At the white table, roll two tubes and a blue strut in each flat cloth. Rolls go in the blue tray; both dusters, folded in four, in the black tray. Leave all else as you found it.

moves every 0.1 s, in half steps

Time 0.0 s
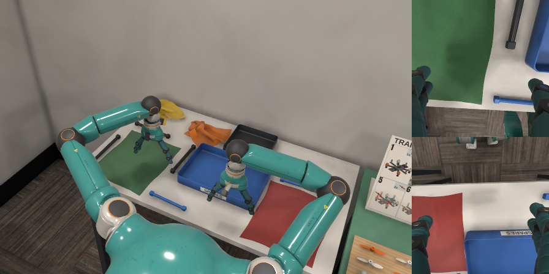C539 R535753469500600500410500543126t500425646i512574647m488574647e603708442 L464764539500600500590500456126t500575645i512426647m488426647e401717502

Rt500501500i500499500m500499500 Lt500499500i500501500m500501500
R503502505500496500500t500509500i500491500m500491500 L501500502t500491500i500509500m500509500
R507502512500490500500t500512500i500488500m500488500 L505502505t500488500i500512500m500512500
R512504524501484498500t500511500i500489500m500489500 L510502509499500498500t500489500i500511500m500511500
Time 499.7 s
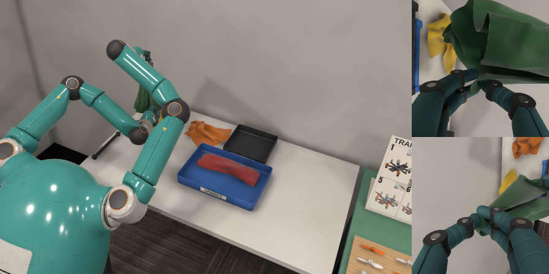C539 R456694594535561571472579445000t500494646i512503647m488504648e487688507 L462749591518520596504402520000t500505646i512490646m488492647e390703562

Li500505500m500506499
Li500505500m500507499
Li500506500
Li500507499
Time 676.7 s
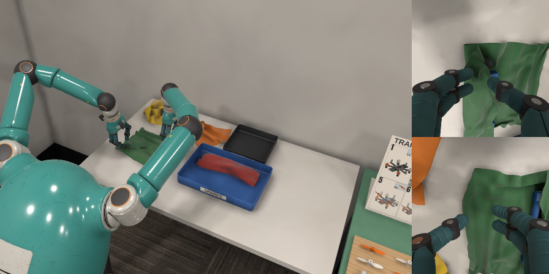C539 R478776584500600501453501412031t500475645i512523646m488524647e498710512 L429776572517597518555476580017t500518645i512483647m488483646e348694570

R507510510 L484512489502502501500
R504508507500500500500
hold
L500500500
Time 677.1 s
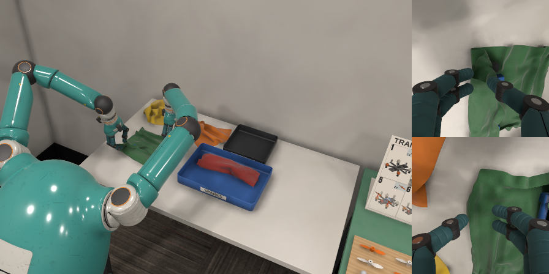C539 R480778586500600500453500412031t500475645i512523646m488524647e497711514 L427777570517597519556475579017t500518645i512483647m488483646e347694570

hold
L499502498
L498504493
L497506489
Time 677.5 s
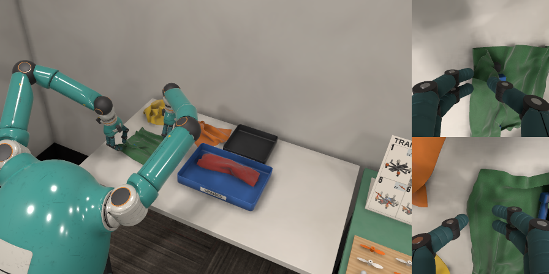C539 R480778586500600501453500412031t500475645i512523646m488524647e497711514 L426778569517597519556475579017t500518645i512483647m488483646e347694570

L497508489
L499508489
L502510494
L504512499499500502500
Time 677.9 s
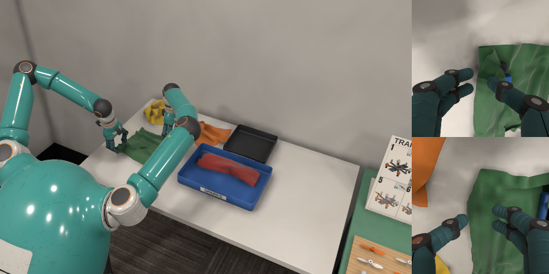C539 R480778586500600501453501412031t500475645i512523646m488524647e497711514 L426780568517597519556475579017t500518645i512483647m488483646e348694570

L508512509
L508508515
L507504519
L507500519
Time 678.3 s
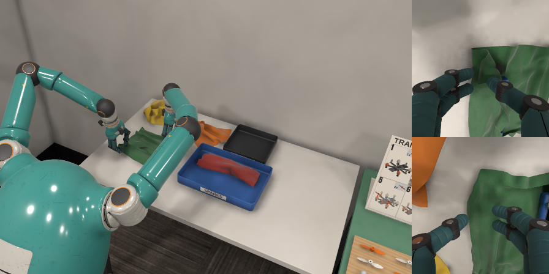C539 R480778586500600501453501412031t500475645i512523646m488524647e497711514 L428781571516597519556475579017t500518645i512483647m488483646e350696571

L509500521
L509500521
L510500524
L508500523
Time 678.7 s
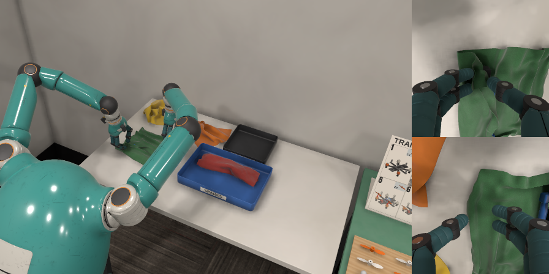C539 R480778586500600501453501412031t500475645i512523646m488524647e497711514 L430781576516597519556476579017t500518645i512483647m488483646e350697572

L508500523
L508500523
L509500521
L509500521
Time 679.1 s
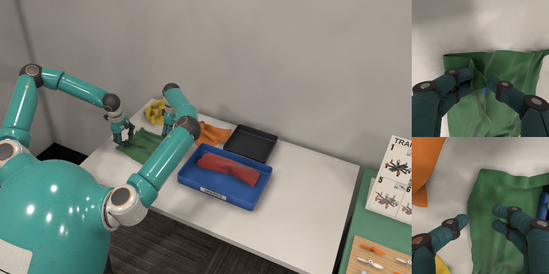C539 R480778586500600501453501412031t500475645i512523646m488524647e497711514 L432781580516597519556475579017t500518645i512483647m488483646e351699573

L509500519e504498499
L507500519
L507498519
L506500516
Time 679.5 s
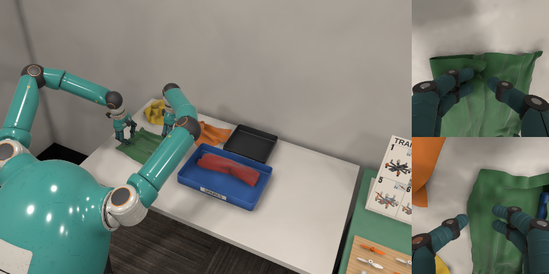C539 R480778586500600501453501412031t500475645i512523646m488524647e497711514 L433781584516597519556475579017t500518645i512483647m488483646e353699573

L506500516
L506500514
L507500512
L506500510
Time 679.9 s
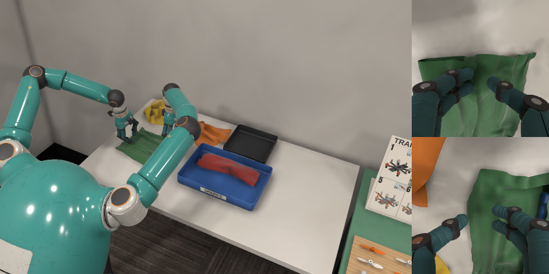C539 R480778586500600501453501412031t500475645i512523646m488524647e497711514 L435781587516597519556475579017t500518645i512483647m488483646e354700573

L502500507
hold
hold
L503492505497496503500t500505500i500496500m500496500
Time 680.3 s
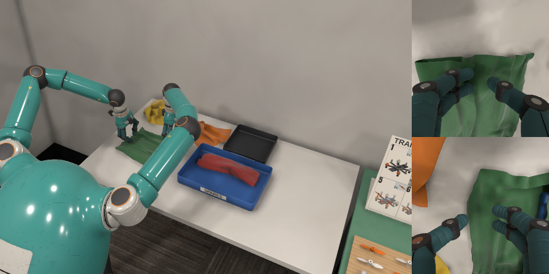C539 R480778586500600501453501412031t500475645i512523646m488524647e497711514 L435781588516597519556476579018t500518645i512483647m488483646e354700574

L506484510493494509500t500507500i500493500m500493500e521492498
L511480513492494512500
L515482515490494514500
L518490518489494509500
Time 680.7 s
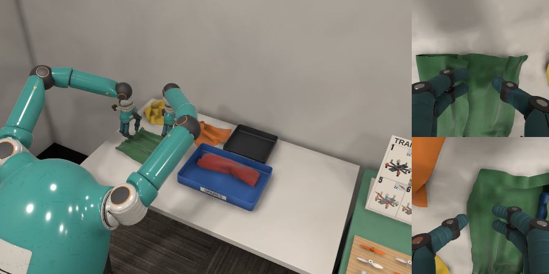C539 R480778586500600500453500412031t500475645i512523646m488524647e497710514 L437777591507599513554486583031t500524645i512476647m488477646e360700573

L523490521490494506500t500501500
L527494522491494504500
L531496523491492504500
L528498525491492504500
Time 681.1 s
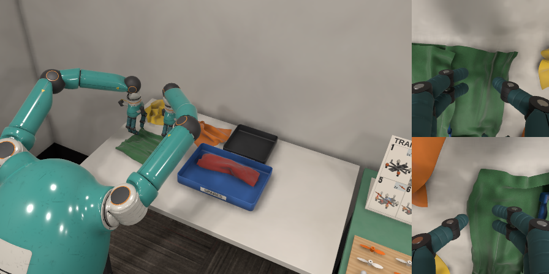C539 R480778586500600501453501412031t500475645i512523646m488524647e497710514 L443776596503600506549494587032t500525646i512476647m488476646e369704573

L526500524493494504500
L523504523495496503500
L519510520495498503500
L515512519496498501500
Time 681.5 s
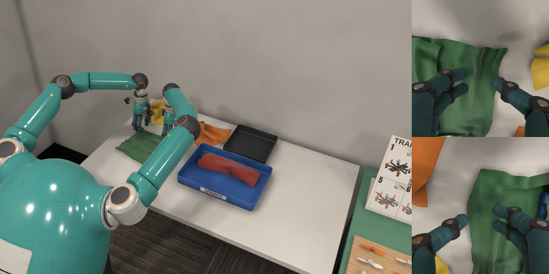C539 R480778586500600501453501412031t500475645i512523646m488524647e497710514 L448777600500600501547499588032t500525646i512476647m488476646e377709572

L512512516498498501500
L508508509
hold
L500500500
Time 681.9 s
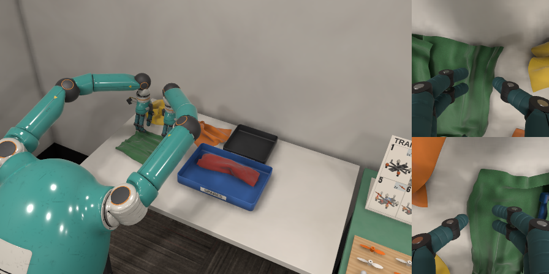C539 R480778586500600501453501412031t500475645i512523646m488524647e497710514 L449779602500600500547500588032t500525646i512476647m488476646e381712571

hold
hold
R500504500 L498504499
R498508499 L499508498
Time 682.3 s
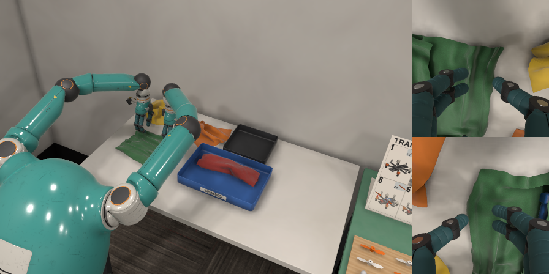C539 R480778586500600501453501412031t500475645i512523646m488524647e497710514 L449779602500600500547500588032t500525646i512476647m488476646e381712571

R498512499 L499512498
R498514499 L499514498
R496514499 L499516498
R496514499498500501500 L499518498
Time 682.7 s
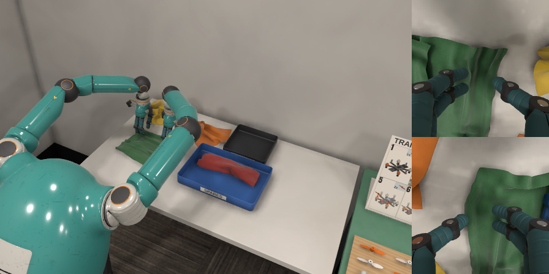C539 R479781586500600500453500412031t500475645i512523646m488524647e497712514 L449782601500600500547500588032t500525646i512476647m488476646e380713572

R496514499 L499516498
R498516499500500500500 L499514498
R498514499 L499512498
R499510498 L500510500
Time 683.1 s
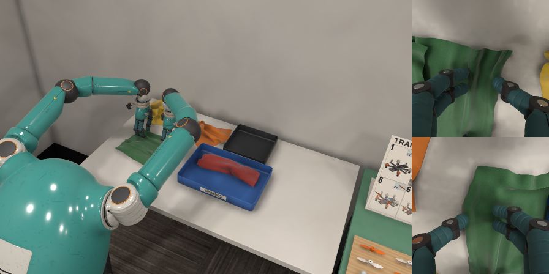C539 R479784585500600500453500412031t500475645i512523646m488524647e497713514 L448785601500600500547500588032t500525646i512476647m488476646e380714572

L500506500
R500502500
hold
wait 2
R500504500 L500504500
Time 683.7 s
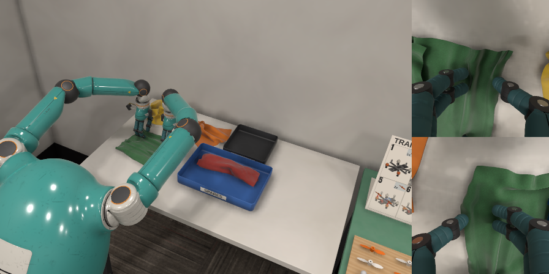C539 R479784585500600500453500412031t500475645i512523646m488524647e497714514 L448786601500600500547500588032t500525646i512476647m488476646e380714572

R500508500 L500508500
R500512500 L500510500
R500510500 L500510500
R500510500 L500508500
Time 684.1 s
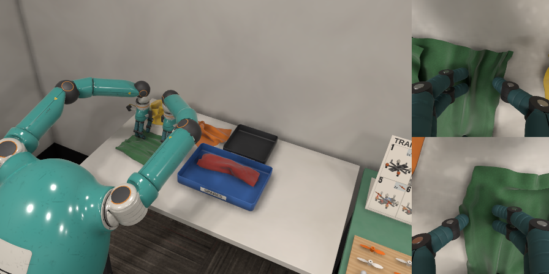C539 R479786585500600500453500412031t500475645i512523646m488523646e498714515 L448787601500600500547500588032t500525645i512476647m488476646e380715572

L500508500
Rt500500501i500501501
R500508500m500501501
hold
Rt500499501 L500506500
R500508500 Li500499501m500499501
Ri500502500
Rt500499500m500501500
Rm500502500
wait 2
Rt500504500i500497500m500497500 Lt500496500i500503500m500504500
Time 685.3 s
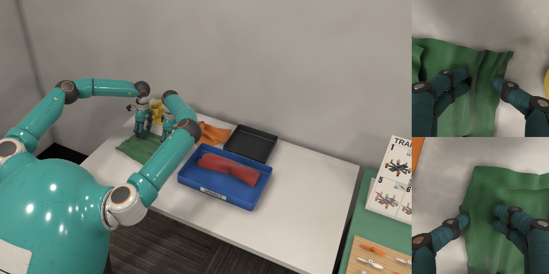C539 R479786585500600500453500412032t500475645i512524646m488524646e498715514 L448787600500600500547500588031t500525645i512477646m488477647e380715572

R499508498i500496500m500496500 L501506498t500495500i500505500m500505500
R497508495t500505500i500496500m500496500 L499506498t500495500m500505500
Rt500504500i500496500m500496500 L497506497t500495500i500504500m500505500
R499506496t500504500i500496500m500496500 L497506497t500495500i500504500m500505500
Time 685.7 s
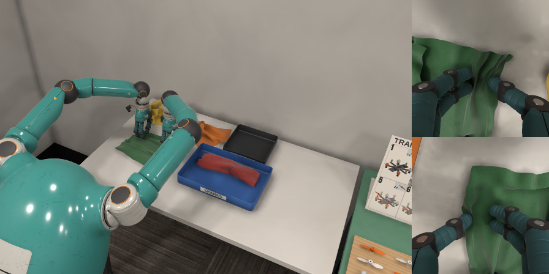C539 R478786585500600500453500412021t500481645i512520646m488519646e498714514 L448788600500600500547500588019t500519645i512482646m488483646e379715573

R498506493t500504500i500496500m500496500 L497506495t500496500i500504500m500505500
R498508493t500504501i500496501m500496501 L497506495t500496500i500504500m500505500
R500506494t500504501i500496501m500496501 L497506495t500496500i500504500m500504500
R498506493t500504501i500496501m500496501 L497506497t500496500i500504500m500504500
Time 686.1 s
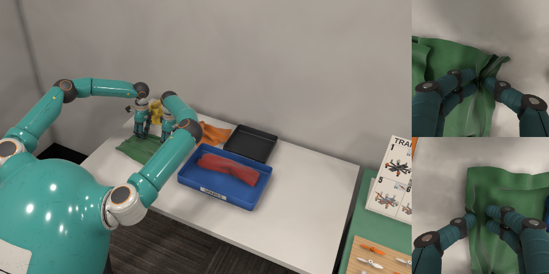C539 R478786584500600500453500412011t500486646i512515647m488514647e499714514 L447788598500600501547499588009t500514645i512487646m488488646e378714573

R498508493t500505500i500495500m500495500 L497506497t500496500i500504500m500504500
Rt500505500i500495500m500495500 L497506495t500496501i500504501m500504501
R499508496t500505500i500495500m500495500 L497506495i500504501m500504501
R498508493t500504500i500495500m500495500 L497506497t500496500i500504500m500504500
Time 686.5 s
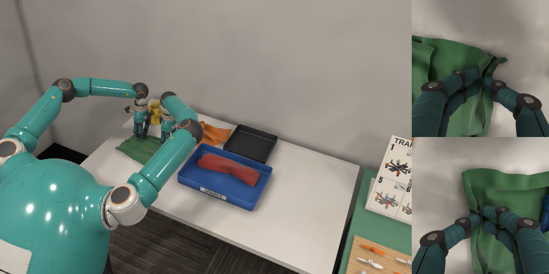C539 R477786583500600500453500412000t500492645i512509647m488508647e499713513 L447787598500600501547499588000t500509645i512492647m488493647e377714573

Rt500504500i500495500m500495500 Lt500495500i500505500m500505500
Rt500504500i500495500m500495500 L498506499i500505500m500505500
Rt500499500i500495500m500495500 Lt500500501i500505500m500505500
Rt500500499i500494500m500494500 Lt500500499i500506499m500505499
R502508501t500507498i500495498m500495498 Lt500489495i500508496m500509496
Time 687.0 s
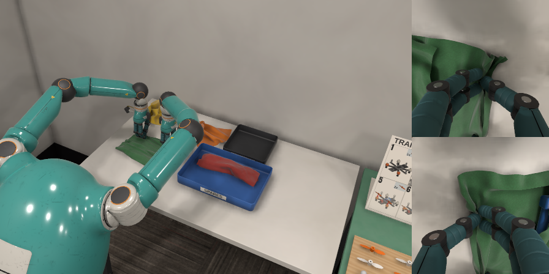C539 R477785582500600500453500412000t500491646i512505647m488504647e500713513 L447787597500600500547499588000t500509646i512495647m488496648e377713573

Rt500517492i500489494m500489494 Lt500479489i500515492m500516492
R502508501t500527485i500482489m500482489 L499506502t500471483i500520488m500521487
Rt500528483i500480488m500479488 Lm500521488
Rm500480489
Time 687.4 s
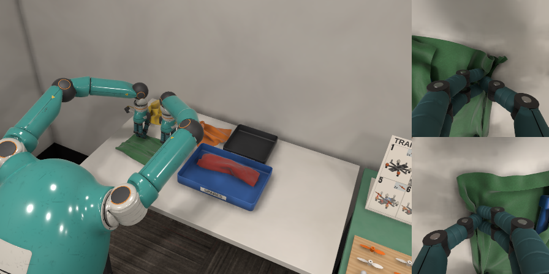C539 R477786582500600500453500412000t500494645i512503646m488503646e500713513 L447787597500600500547500588000t500507646i512496647m488497647e377713573

Rt500526484
R502504499
R501498498498502499500 L498498499
R501490498 L499492498500502500500
R498480499 L499484498
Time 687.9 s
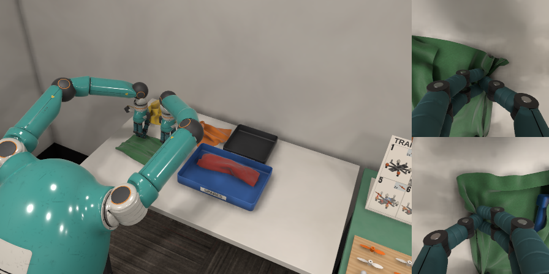C539 R477784582500600499452499412000t500495645i512503646m488503646e499713513 L447786597500600500548500588000t500507646i512496647m488497647e377713573

R497474497500502500500 L499478496500502500500
R497472495 L500474494
R496472493500502500500 L498476493
R494472490501502498500 L496476493500502500500
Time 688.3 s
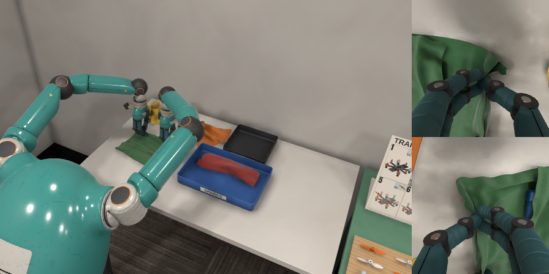C539 R476778581500600500451500413000t500495645i512503646m488503646e500710511 L446781596500600500548500588000t500507646i512496647m488497647e376710573

R491472487503502497500 L493474488502502499500
R490470483505502497500e507472481 L492474483504502499500
R488470478505502497500e508468477 L491474481504502499500
R487474473504500499500 L490476478505502497500
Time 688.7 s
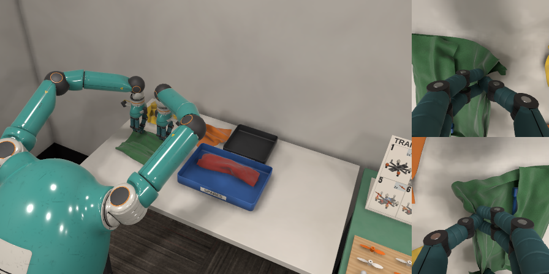C539 R473772577502600503450504413000t500495645i512503646m488503646e501704508 L445775592501600503550496587000t500507646i512496647m488497647e372705572

R487476473504500499500 L488478478505502497500
R487478473505502497500 L488482478505500497500
R486480475 L488484476
R484482475502502499500 L488484476502502499500
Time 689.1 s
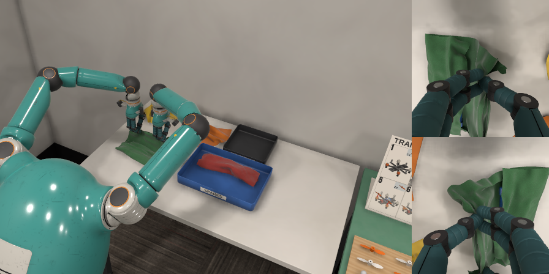C539 R471768572504600506450507414000t500495645i512503646m488503646e504700503 L442772588503600506550493587000t500507646i512496647m488497647e367700572

R487484473504502499500 L488486478504502499500
R487486473505500497500e506480479 L488488478505502497500
R484488475e503480482 L488490478505502497500
R484490475502500499500e502484484 L487492480
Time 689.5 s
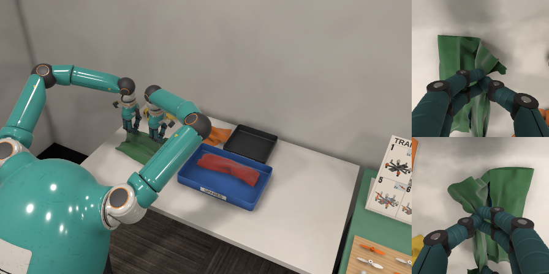C539 R467764566505599509449511414000t500495645i512503646m488503646e505696499 L439769583505599510551489585000t500507646i512496647m488497647e363697571

R488492478502502499500 L489494480502500499500
R489494480502502499500 L488496482502500499500
R490494485 L490496485502500499500
R494498490
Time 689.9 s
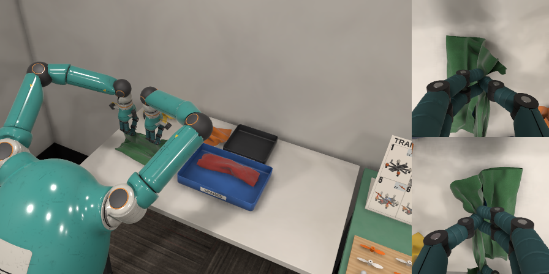C539 R465763562506599511449513415000t500495645i512503646m488503646e506694496 L437768579506599512551487585000t500507646i512496647m488497647e360695570

R499500496500500500500
hold
hold
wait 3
L500500500502500501500
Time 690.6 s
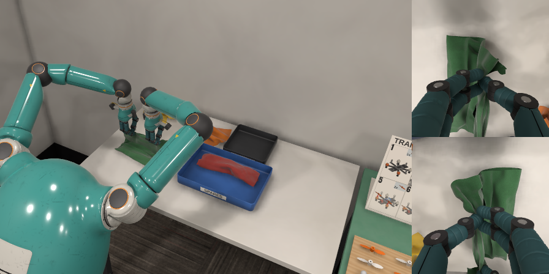C539 R465763561506599511449513415000t500495645i512503646m488503646e506694496 L437768579506599512551487585000t500507646i512496647m488497647e360695570

hold
hold
hold
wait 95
R495502495504500499500 L496500493502502499500
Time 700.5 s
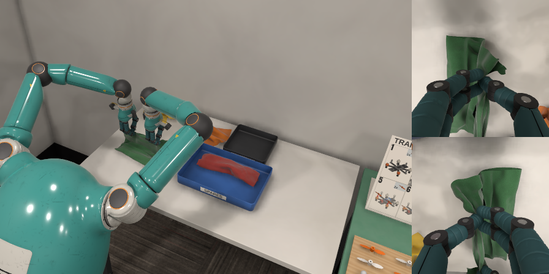C539 R465763561506599511449513415000t500495645i512503646m488503646e506694496 L437768579506599512551486585000t500507646i512496647m488497647e360695570

R491502489507502498500 L493502488504502499500e491488495
R488504482507502498500 L490504485507502498500e491486493
R487506480509502498500 L490504483507502498500
R487508482509502496500 L489506480507504496500
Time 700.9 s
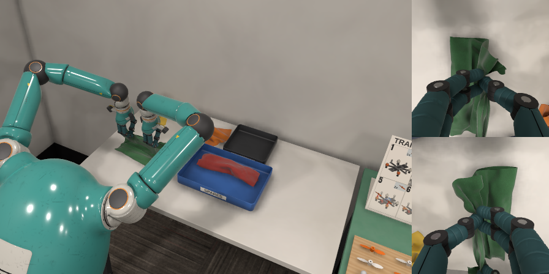C539 R463764558508598517448518417000t500495645i512503646m488503646e507693494 L435769576508598516552482583000t500507646i512496647m488497647e358692569

R485508479509502496500 L487506480509504496500
R485512479509502496500 L487510480509502498500
R486514477509502498500 L487510480507502498500
R487518480507502498500e508512502 L487514480507502498500
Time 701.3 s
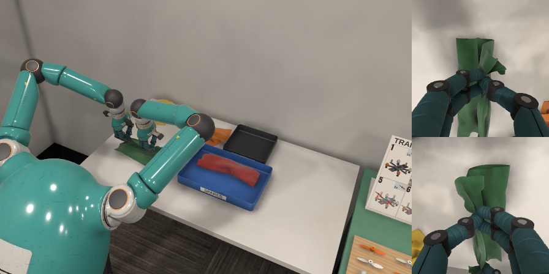C539 R460767554511597523447525419000t500495645i512503646m488503646e507692492 L433771572510597522554476581000t500507646i512496647m488497647e355691569

R487520480505502497500e507514506 L487516480507502498500e491504504
R487522482505502497500 L488518482507502498500e493516510
R487524482505502497500 L488520484
R488524484 L488520484502502499500
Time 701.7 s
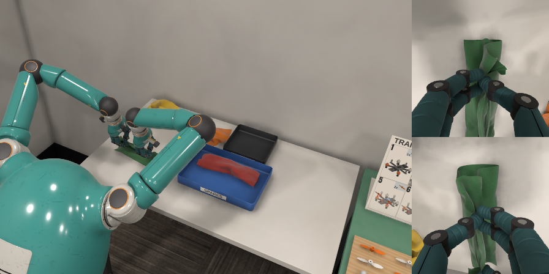C539 R457771550513596527446529421000t500495645i512503646m488503646e508694494 L430774568512596526554471579000t500507646i512496647m488497647e354692570

R490524485 L490520485
R492524485498502501500 L491520487
R493524488497502503500 L493520490497500503500
R493522490497502503500 L493520490495502503500
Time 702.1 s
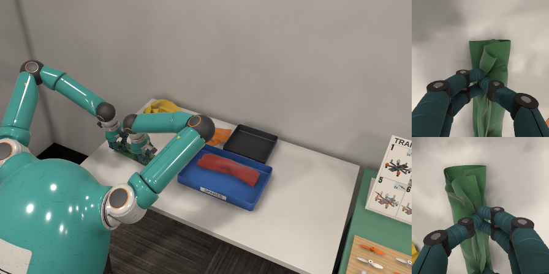C539 R455777547513596526445529421000t500495645i512503646m488503646e507695495 L428779565512596526555471579000t500507645i512496647m488497647e354694571

R494520492497500503500 L494518492
R493518494498500501500 L494516492498502501500
R495516495498500501500 L497514495
L499508496498500501500
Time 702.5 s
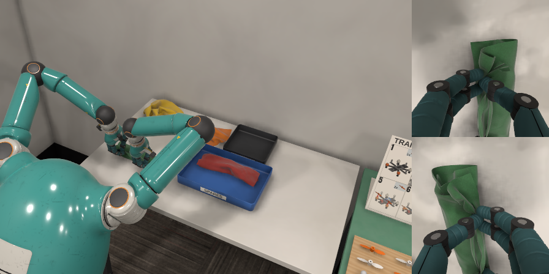C539 R454781545511596524445526421000t500495645i512503646m488503646e507697497 L427782563512596524556474578000t500507646i512496647m488497647e355695571

hold
R500500500 L500500500
hold
hold
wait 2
